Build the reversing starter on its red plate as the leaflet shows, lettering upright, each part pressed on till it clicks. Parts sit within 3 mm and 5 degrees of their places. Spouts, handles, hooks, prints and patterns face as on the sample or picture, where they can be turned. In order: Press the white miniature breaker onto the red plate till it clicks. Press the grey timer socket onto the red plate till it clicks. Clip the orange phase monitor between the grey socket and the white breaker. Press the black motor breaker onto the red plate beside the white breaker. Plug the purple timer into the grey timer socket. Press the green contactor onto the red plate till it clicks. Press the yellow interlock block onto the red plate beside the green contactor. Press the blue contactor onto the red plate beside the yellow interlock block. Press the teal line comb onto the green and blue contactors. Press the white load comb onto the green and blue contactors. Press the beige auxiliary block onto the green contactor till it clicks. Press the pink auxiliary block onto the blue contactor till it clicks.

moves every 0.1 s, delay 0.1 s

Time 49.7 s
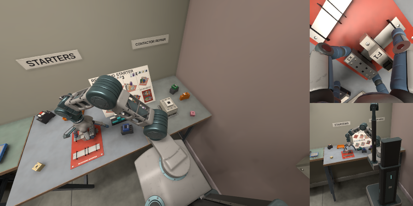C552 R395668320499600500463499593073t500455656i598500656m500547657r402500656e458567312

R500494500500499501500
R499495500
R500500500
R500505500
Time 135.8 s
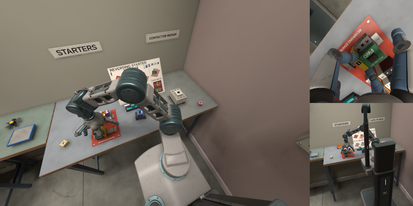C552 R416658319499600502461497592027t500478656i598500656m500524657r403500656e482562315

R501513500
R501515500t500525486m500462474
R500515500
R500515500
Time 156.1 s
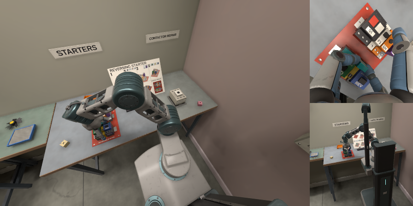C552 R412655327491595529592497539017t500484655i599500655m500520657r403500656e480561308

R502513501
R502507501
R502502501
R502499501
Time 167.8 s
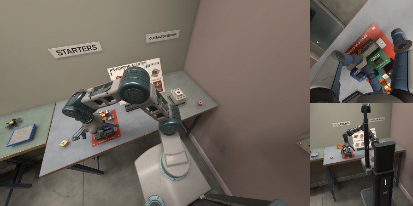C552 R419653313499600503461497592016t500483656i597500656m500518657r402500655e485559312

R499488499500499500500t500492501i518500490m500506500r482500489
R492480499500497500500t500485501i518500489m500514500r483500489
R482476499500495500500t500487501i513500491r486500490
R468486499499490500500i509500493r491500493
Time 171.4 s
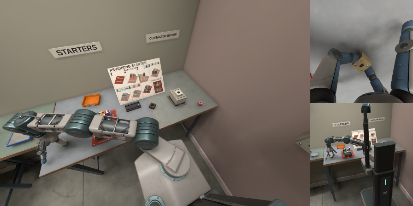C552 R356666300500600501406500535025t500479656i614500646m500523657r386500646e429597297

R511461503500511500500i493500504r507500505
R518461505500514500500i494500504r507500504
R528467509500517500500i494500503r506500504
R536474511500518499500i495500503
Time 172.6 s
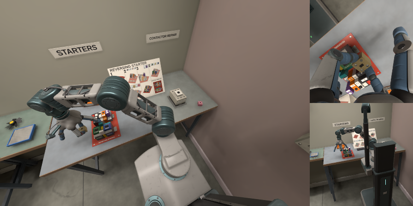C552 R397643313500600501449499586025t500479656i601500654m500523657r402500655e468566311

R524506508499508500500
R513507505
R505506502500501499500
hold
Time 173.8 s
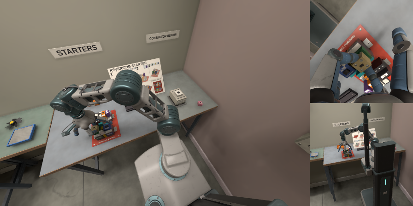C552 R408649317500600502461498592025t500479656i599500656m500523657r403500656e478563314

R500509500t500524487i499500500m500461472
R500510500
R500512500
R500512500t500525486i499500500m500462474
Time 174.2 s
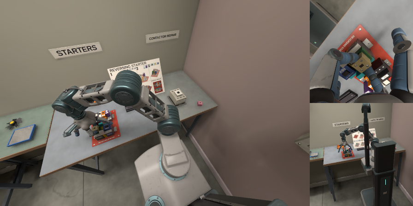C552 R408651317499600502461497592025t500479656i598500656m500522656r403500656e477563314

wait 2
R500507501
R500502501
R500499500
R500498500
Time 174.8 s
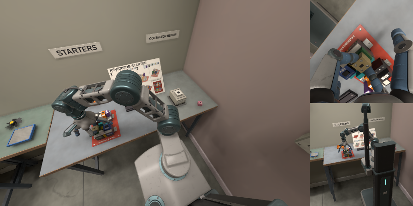C552 R408650317499600502461498592025t500479656i597500656m500522656r403500656e477563314

R500497500
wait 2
R500499500t500513493m500479489
R500500500t500501500m500501500
Rt500498500m500502500
Rt500496500m500504500
Rt500496500m500503500
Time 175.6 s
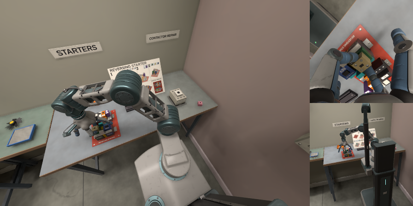C552 R408650316500600502461498592029t500477656i597500656m500525657r403500656e478563313

Rt500497500i502500499m500503500r498500499
R500499500t500497500i511500494m500503500r489500494
R500494500t500497500i518500490r482500490
R503488501t500495501i516500490m500505500r484500490
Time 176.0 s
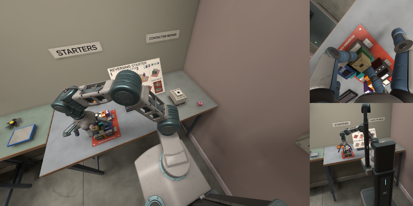C552 R408650316500600502461498592037t500473656i600500654m500528657r400500654e478563313

R516486506500499500500t500495501i513500491r485500489
R531488511i511500492r490500492
R542491515500497500500r494500495
R547495517500495500500i505500495r497500498
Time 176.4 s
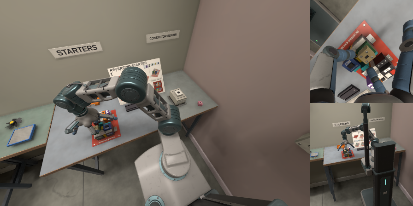C552 R415645319499600502460498592047t500467657i618500643m500533657r381500642e485560314

R549498518500493499500r498500499
R551499518500492499500r498500498
R551499518499492499500i501500499r498500498
R552499518499492499500
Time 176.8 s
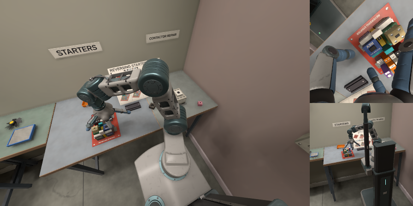C552 R435644326499600503451497587048t500467657i623500639m500533657r377500639e504554317

R552500519500492499500
R553500519500492499500
R552500519500492499500
R552500519500492499500
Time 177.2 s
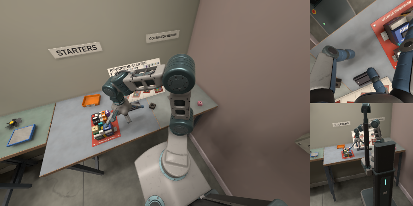C552 R458643335499600502441498581048t500467657i624500638m500533657r376500638e523551316

R552500519500492499500
R553500519499492499500
R553500519499492499500
R552500519500492499500
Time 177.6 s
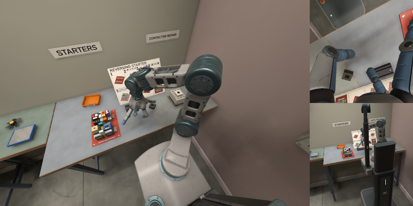C552 R480643343499600501431498573048t500467657i624500638m500533657r376500638e540549312

R552499519500492499500
R552499519500492499500
R553500519500491499500
R553500519500491499500
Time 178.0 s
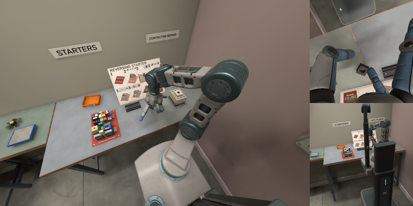C552 R503643351499600501423499564048t500467657i624500638m500533657r376500638e552549306

R552500519500492500500
R552500519501492500500
R552500519501492499500
R552500519500492499500e509501501
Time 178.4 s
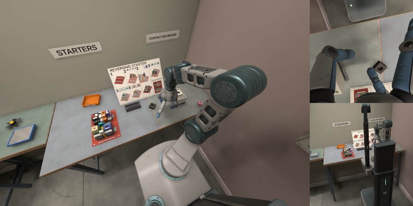C552 R525643359498600500415498553048t500467657i624500638m500533657r376500638e557549300

R552500519500492499500
R553500519500491499500
R552500519501491499500
R551500519501492499500
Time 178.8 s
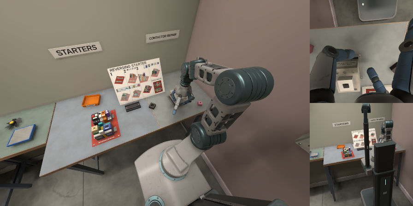C552 R548643368499600500409499542048t500467657i624500638m500533657r376500638e560550303

R552501519501492499500
R551503519500492499500
R549506519500492499500
R548508518501492499500
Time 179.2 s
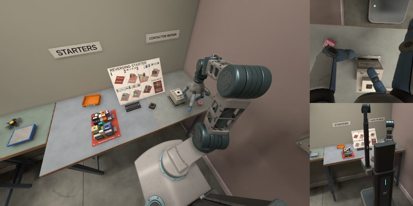C552 R570644376499600500405499530048t500467657i624500638m500533657r376500638e565551309

R546514517501493499500
R542520516501493499500
R532528514501494499500
R522532510501496499500e514515518
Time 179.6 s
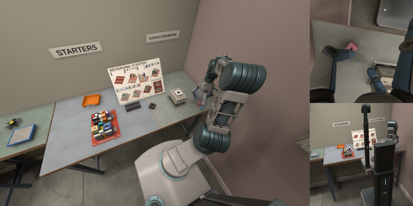C552 R590649383499600500402499520048t500467657i624500638m500533657r376500638e572556319

R511527505e509512513
R503519502e504507507
R498510501
hold
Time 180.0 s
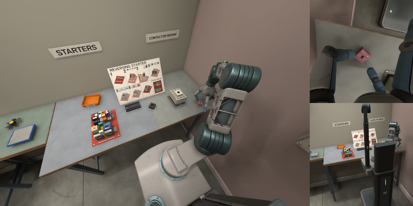C552 R596660385499600500401499516048t500467657i624500638m500533657r376500638e577561325

hold
hold
hold
R500504499
R500508497499500500500
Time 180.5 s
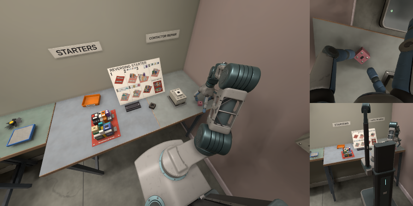C552 R596661385500600501401500516048t500467657i624500638m500533657r376500638e577561325

R500512497
R500515499t500505500m500495500
R500514499t500511500m500489500
R500511500t500511500
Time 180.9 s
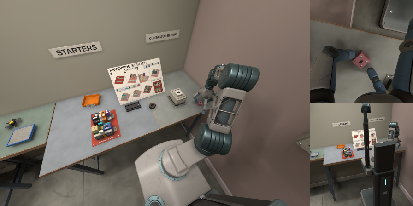C552 R596665385500600500401500516048t500467657i624500638m500533657r376500638e577562327

R500506500t500510500m500489500
Rt500506497i499500501m500491496r501500501
Rt500514492i497500503m500476487r504500503
Rt500523485i493500506m500463475r507500506
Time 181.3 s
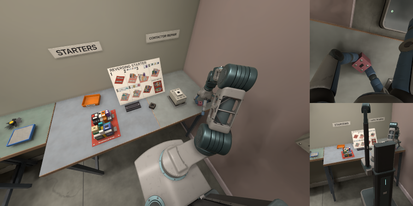C552 R596669385500600500401500516028t500477658i624500638m500524658r376500638e578563328

R500499500t500525484i493500506m500462473r507500506
R500493500t500525485i493500506m500461473r507500505
R500484500t500524486i493500505r507500505
R497472499i493500505r507500505
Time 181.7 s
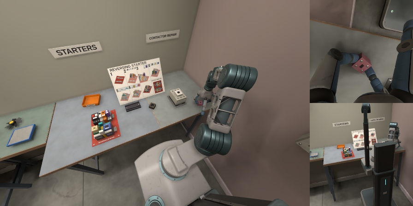C552 R596668384500600500401500516025t500479655i617500645m500523657r384500645e577563328

R493462497500502500500i494500504r507500505
R486457495500504500500i493500505r507500505
R478458492500506500500i494500504r507500504
R468465489499507500500
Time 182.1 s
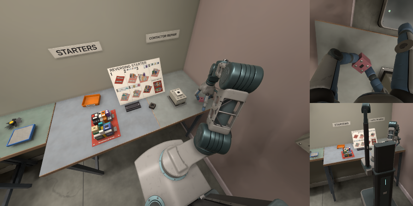C552 R593653383500600500402500519025t500479655i609500650m500523657r392500651e574557321

R460471486499508500500t500524487i500500499
R454479484499508500500i500500499r504500502
R450486483499508501500i499500501m500461472r505500502
R448493482499508501500i494500503e489494479
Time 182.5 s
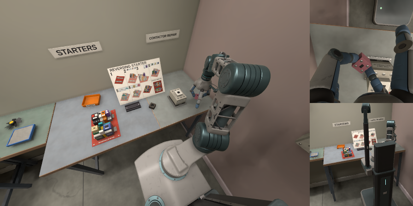C552 R577641378501600500405501530025t500479656i606500652m500523657r397500653e566552310

R447497481500509501500
R446499480500509500500i499500500r502500501
R445500481499509501500i498500501
R445501482499509501500i497500501
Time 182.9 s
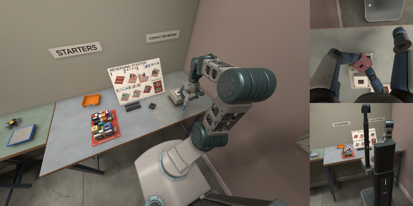C552 R558639371501600501409500541025t500479656i600500655m500523657r402500655e561550302

R446500481499508501500
R445500481500508501500
R444501481500509501500
R445501481499509501500
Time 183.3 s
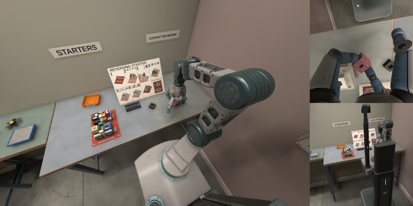C552 R532639361501600500416500554025t500479656i598500656m500523657r403500656e559549299

R445500481499508501500
R445500481499508501500
R445500481500509500500
R445500481500509500500
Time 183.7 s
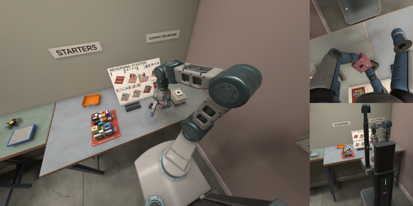C552 R509639353500600500423500564025t500479656i597500656m500523657r403500656e555549302

R445500481499509501500
R446500481499508501500
R446500481500508501500
R446500481500509501500
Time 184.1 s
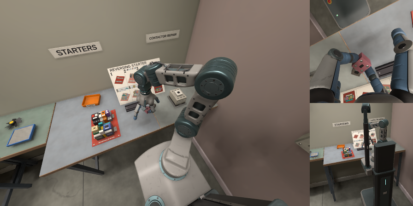C552 R486639345501600500432501574025t500479656i597500656m500523657r403500656e544549310

R446500481500509501500
R447500482500509501500
R447501481500509501500
R447501481500508501500e458507507
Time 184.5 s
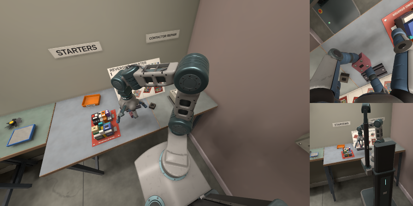C552 R463639336500600500443500582025t500479656i597500656m500523657r403500656e527549315

R447501481500508501500
R450503482500508501500
R450506483500508501500
R454510484500506501500
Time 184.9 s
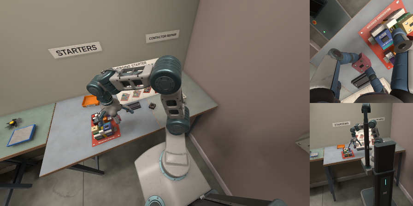C552 R440640328500600500454500589025t500479656i597500656m500523657r403500656e508553317

R461513486500504501500
R474515491t500523487m500460471
R488514496500501501500
R498508500
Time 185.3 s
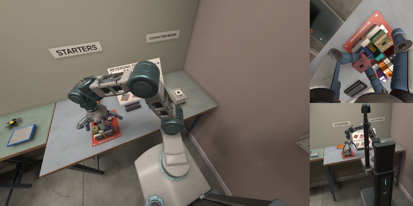C552 R424645322500600500460500592025t500479656i597500656m500523657r403500656e493557317

hold
hold
hold
R500502501501500501500
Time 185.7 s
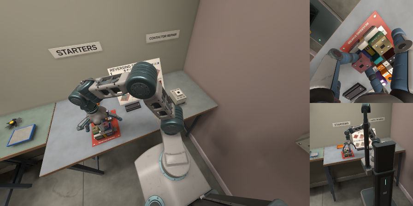C552 R423647322499600500460500592025t500479656i597500656m500523657r403500656e491557317

R500505501502501501500
R500507501
R500508500
R500509500
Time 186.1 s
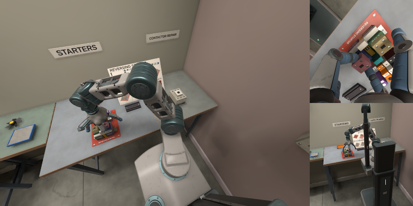C552 R423649322499600501461498592025t500479656i597500656m500523657r403500656e491557316

R501510499
R501511499
R501513499
R500513499t500525486m500462474
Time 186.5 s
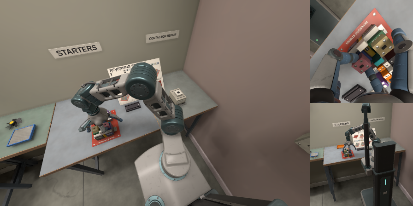C552 R423651323498600502461497592025t500479655i597500656m500523656r403500656e490558316

hold
hold
hold
R500506499
R500501499
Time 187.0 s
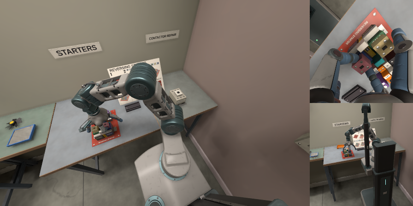C552 R422651323498600502461497592025t500480655i597500656m500523656r403500656e490558316

R500499499
R500497499
R500497499
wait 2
R500498499t500513494m500478489
R500499499t500499500m500499500
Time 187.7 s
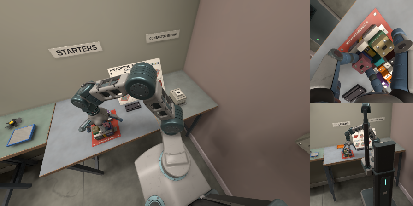C552 R423651322499600502461498592026t500479655i597500656m500524657r403500656e491558316

Rt500498500m500502500
R500500500t500496500m500504500
Rt500496500m500503499
Rt500497500
R500499500t500497501i509500496r491500495
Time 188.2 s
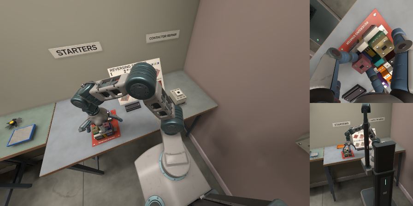C552 R423650322498600502461498592033t500476656i597500656m500528657r403500656e491558316

R500494500t500497501i515500492m500502500r483500490
R500486500t500496501i515500491m500502501r482500489
R501473500t500497501i514500490r484500489
R501463500t500492501i513500490m500507501r488500491
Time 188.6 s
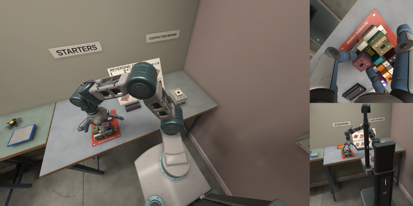C552 R423649322498600502461498592039t500472657i608500651m500530657r392500650e492557316

R500458500t500485500i510500492m500514500
R500460500t500487500r495500496
R500469500i503500497
R500480500
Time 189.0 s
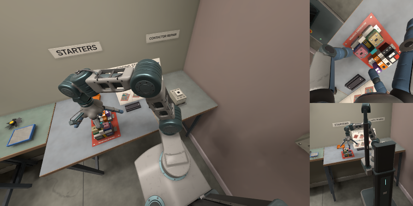C552 R423631322498600501461498592064t500458657i622500640m500541658r377500639e496554315

R499491500
R500498500
R500500500
hold
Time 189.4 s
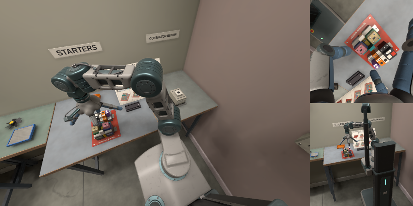C552 R423625322498600501461498592070t500456657i624500638m500544657r376500638e496554315

hold
hold
hold
hold
